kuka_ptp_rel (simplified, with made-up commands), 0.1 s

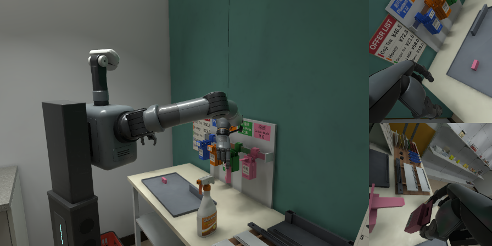R joints 91 75 -104 84 -77 107 -9, 472 -358 246, -1 -1 -100, -86 -50 1, 31, tips 16 13 124, 26 75 125, 6 45 64, -13 42 57. L joints 14 77 -19 124 70 -55 -5, 542 279 230, 13 12 -98, -70 71 0, 37, tips 16 -9 124, 27 -82 125, 6 -44 75, -13 -40 67. Torso joints 684. Base. Camera -526 -975 667, 74 65 -18, 66 -75 -2

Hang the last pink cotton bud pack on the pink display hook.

R: PTP_REL {A1 0.90, A2 1.86, A3 -0.10, A4 3.57, A5 -4.64, A6 -1.01, A7 -5.78}
R: GRIP(15.5)
L: GRIP(37.7)
